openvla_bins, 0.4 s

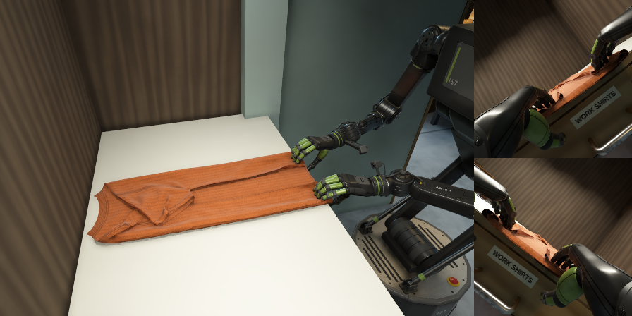R 236 23 1123, -63 76 17, -64 -39 -66, 61, tips 15 9 124, 21 85 125, 4 86 125, -13 85 121, -27 87 109. L 276 121 989, -70 58 41, 71 55 44, 61, tips 15 -9 124, 21 -86 125, 4 -86 126, -12 -85 122, -28 -86 109. Base. Camera 800, -1 -81 -59

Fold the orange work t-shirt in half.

136 126 129 128 128 128 151 128 128 128 129 126 128 127 127 128 128 128 128 128 128 128 136 127 129 128 128 128 151 128 128 128 128 129 128 128 129 127 128 128 128 128 128 128 128 128 128
